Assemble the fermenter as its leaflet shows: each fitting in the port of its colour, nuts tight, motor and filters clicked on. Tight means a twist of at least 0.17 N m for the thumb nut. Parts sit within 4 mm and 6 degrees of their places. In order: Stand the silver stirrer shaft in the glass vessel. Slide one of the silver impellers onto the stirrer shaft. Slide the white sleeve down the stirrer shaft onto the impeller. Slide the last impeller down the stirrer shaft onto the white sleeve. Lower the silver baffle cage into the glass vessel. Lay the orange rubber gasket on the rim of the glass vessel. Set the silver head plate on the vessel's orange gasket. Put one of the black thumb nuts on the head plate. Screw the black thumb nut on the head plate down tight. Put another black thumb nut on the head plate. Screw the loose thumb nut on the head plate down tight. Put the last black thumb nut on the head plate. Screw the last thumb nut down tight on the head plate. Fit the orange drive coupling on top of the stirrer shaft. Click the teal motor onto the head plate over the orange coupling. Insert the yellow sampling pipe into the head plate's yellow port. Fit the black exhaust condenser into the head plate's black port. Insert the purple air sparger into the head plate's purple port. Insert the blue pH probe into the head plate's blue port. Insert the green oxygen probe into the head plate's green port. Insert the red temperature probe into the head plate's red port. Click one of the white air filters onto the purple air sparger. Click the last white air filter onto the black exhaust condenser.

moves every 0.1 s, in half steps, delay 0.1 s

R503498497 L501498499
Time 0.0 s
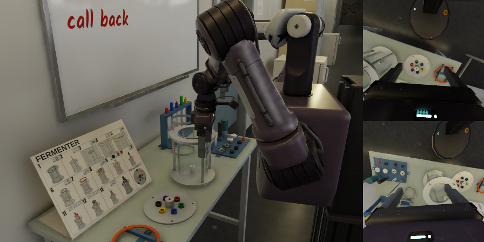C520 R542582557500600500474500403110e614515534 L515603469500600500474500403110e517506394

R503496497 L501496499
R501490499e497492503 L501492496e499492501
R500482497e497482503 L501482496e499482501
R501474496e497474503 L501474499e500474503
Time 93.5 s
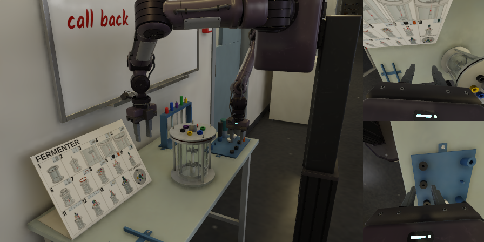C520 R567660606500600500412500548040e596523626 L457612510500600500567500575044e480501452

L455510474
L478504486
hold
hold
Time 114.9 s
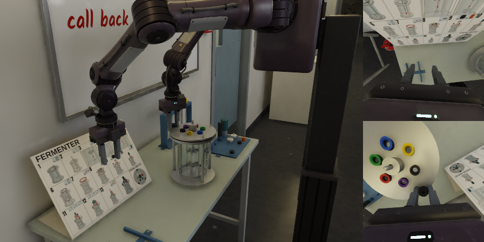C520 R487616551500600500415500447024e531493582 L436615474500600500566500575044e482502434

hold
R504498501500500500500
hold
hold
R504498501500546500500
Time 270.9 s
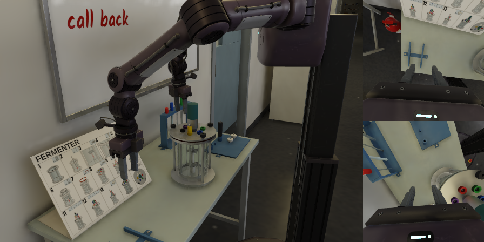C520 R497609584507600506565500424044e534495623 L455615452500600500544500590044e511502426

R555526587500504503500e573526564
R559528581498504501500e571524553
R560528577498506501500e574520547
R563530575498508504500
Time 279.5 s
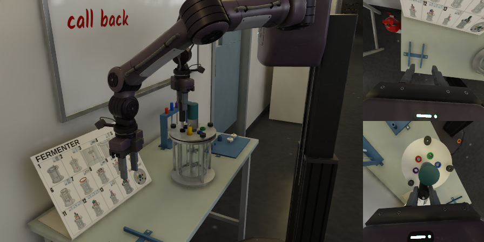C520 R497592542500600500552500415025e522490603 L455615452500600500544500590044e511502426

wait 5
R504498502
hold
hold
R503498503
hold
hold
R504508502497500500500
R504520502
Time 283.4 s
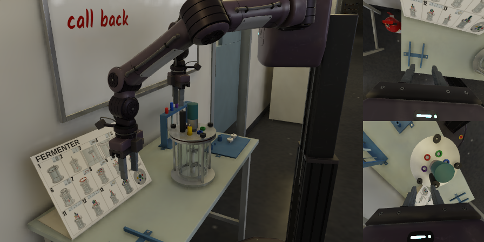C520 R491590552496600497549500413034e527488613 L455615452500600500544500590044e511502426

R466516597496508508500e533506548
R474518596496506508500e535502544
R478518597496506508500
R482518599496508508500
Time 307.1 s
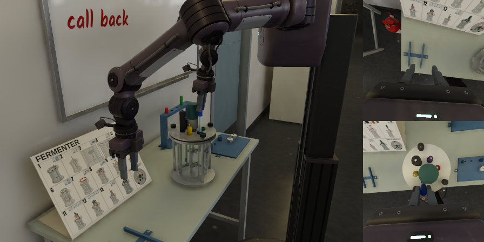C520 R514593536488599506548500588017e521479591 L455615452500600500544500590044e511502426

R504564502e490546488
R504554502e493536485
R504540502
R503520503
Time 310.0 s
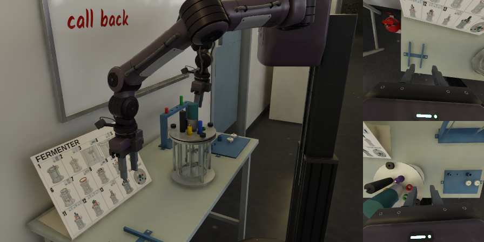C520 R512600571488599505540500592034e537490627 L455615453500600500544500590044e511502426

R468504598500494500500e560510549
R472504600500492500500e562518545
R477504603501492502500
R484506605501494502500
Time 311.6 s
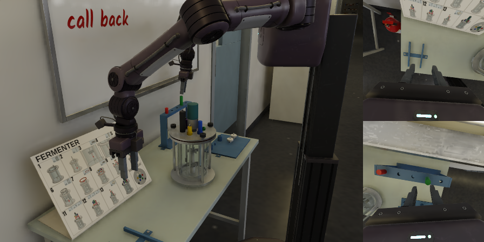C520 R497605660487599503524501597034e571497648 L455615453500600500544500590044e511502426

hold
hold
hold
hold
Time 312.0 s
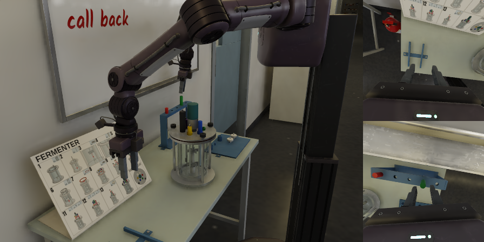C520 R496605663486599503524500597034e569497648 L455615453500600500544500590044e511502426

R500498497
R500498494
hold
hold
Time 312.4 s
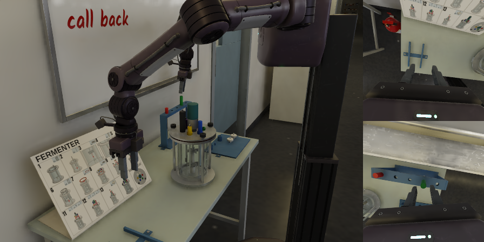C520 R496605663486599503524500597034e569497648 L455615453500600500544500590044e511502426

R503496497
hold
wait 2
R499522498500498500500
R499544498
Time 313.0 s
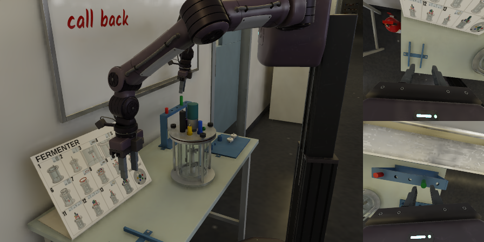C520 R496606663486599503524500597034e569497648 L455615453500600500544500590044e511502426

R500550497
R500540497e477528491
R502522499e486520493
Re492512496
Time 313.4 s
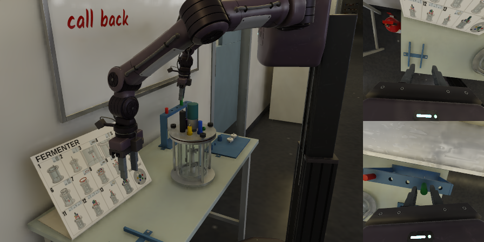C520 R495616662487599503523500597034e565502646 L455615453500600500544500590044e511502426

hold
R506498498500500500466
R503498497
hold
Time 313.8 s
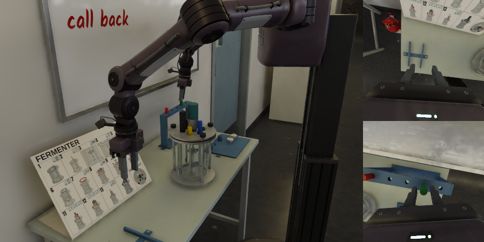C520 R496616662486599503523500597034e565503646 L455615453500600500544500590044e511502426

hold
hold
hold
hold
hold
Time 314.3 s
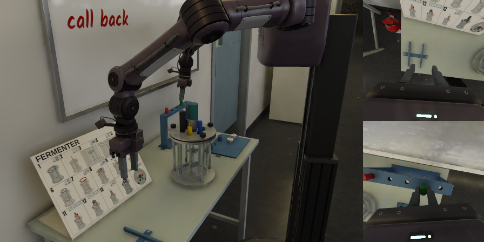C520 R495616662486599503523500597017e565503646 L455615453500600500544500590044e511502426

R502470499
R502442499
R503426497
R503416497
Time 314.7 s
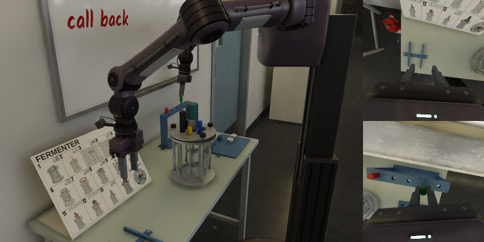C520 R495609663486599503523500597017e568501647 L455615453500600500544500590044e511502426

R502402499
R502394499
R503392497
R502394490
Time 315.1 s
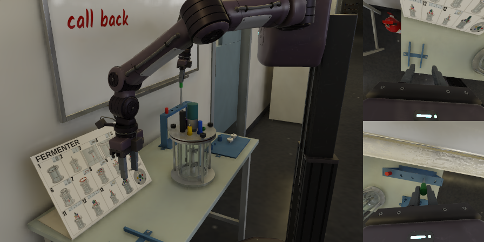C520 R495587663486599503523500597017e575495649 L455615453500600500544500590044e511502426

R495414460e495474497
R491440424e485474494
R491462403e479486494
R493478393e476492494
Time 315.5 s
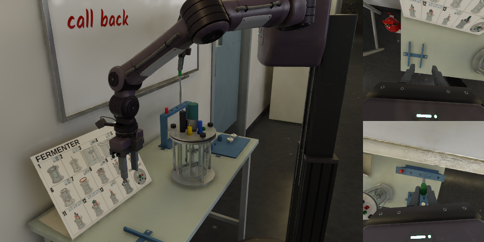C520 R494571652486599503523500597017e577490649 L455615453500600500544500590044e511502426

R496488390
R500488392
R506490393
R509490390e460474484
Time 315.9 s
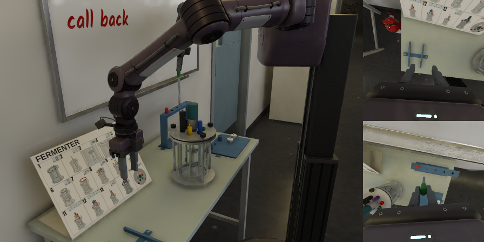C520 R493568628486599503523500597017e573488648 L455615453500600500544500590044e511502426

R513490392e456464479
R516488392e452464475
R522490393e451472473
R526490394e449476470
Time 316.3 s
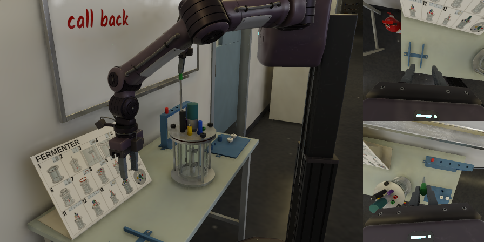C520 R496566604486599503523500597017e565482645 L455615453500600500544500590044e511502426

R530490396e448464463
R534490398e445464457
R538490400e444472453
R541490400e444462443
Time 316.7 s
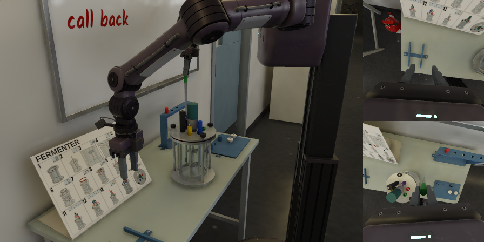C520 R502564581486599503523500597017e554475637 L455615453500600500544500590044e511502426

R542490401e445464439
R544490403e446472433
R549494406
R548496415
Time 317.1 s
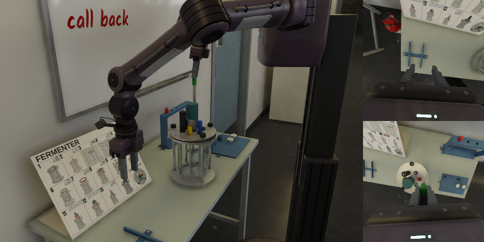C520 R511563559486599503523500597017e542467624 L455615452500600500544500590044e511502426

R538500436
R525504458
R514504480
hold
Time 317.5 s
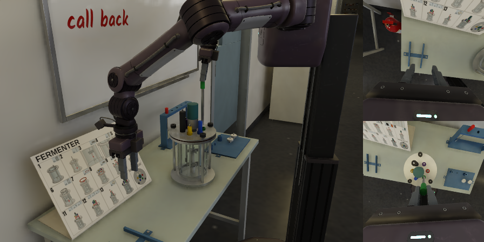C520 R518563546486599503523500597017e533466612 L455615452500600500544500590044e511502426

hold
hold
hold
hold
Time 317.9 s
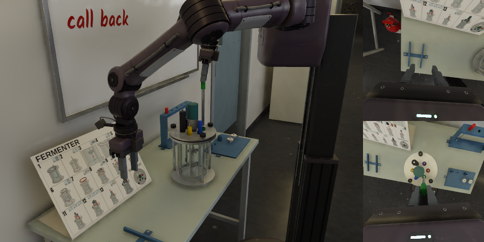C520 R518564546486599503523500597017e533466611 L455615453500600500544500590044e511502426

R503498503
hold
hold
hold
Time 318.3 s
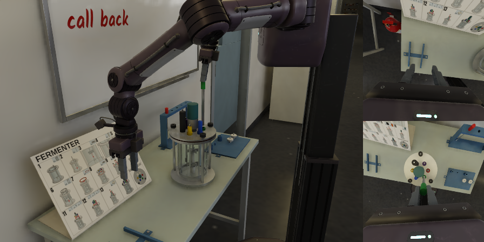C520 R518564546486599503523500597017e533466611 L455615452500600500544500590044e511502426

hold
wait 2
R503510503
R503520503
R504530502
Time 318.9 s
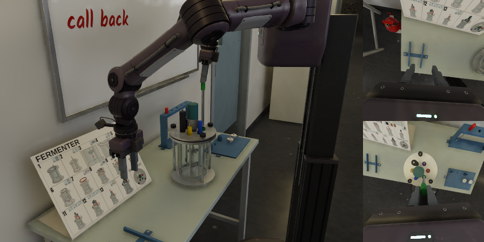C520 R518565546486599503523500597017e533467611 L455615452500600500544500590044e511502426

R504538502
R504552502
R503562500e480534486
R503568503e480538486
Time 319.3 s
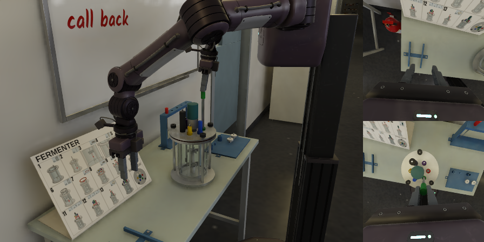C520 R518576546486599503523500597017e529472610 L455615452500600500544500590044e511502426

R503566503e481542487
R504566502e482544489
R504566502e484546485
R504566502e487546488
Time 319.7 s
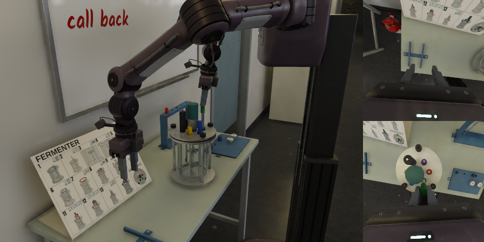C520 R518591546487599503523500597017e525481606 L455615452500600500544500590044e511502426

R504564502e489544491
R504554502
R504540502
R501520502
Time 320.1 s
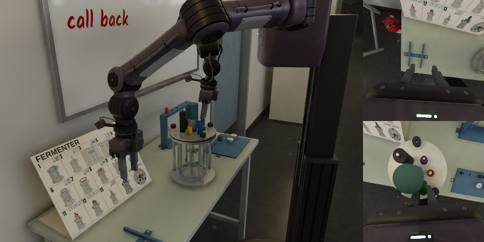C520 R518605546486599503523500597017e522491604 L455615452500600500544500590044e511502426

hold
hold
hold
R501500502500502500510
R501500502500502500509
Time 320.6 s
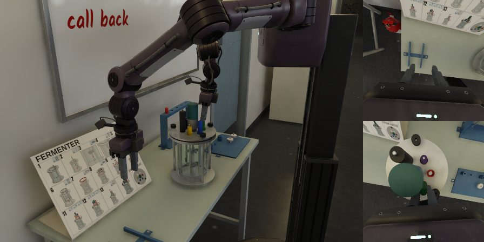C520 R518606546486599503523500597017e522493603 L455615452500600500544500590044e511502426

R504500502
hold
hold
hold
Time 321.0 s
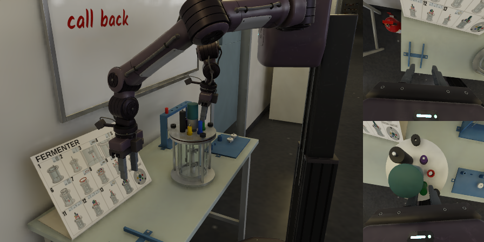C520 R518606546487599503524500597027e522493603 L455615452500600500544500590044e511502426

hold
hold
R503470503
R502446512500500500508
R502456546
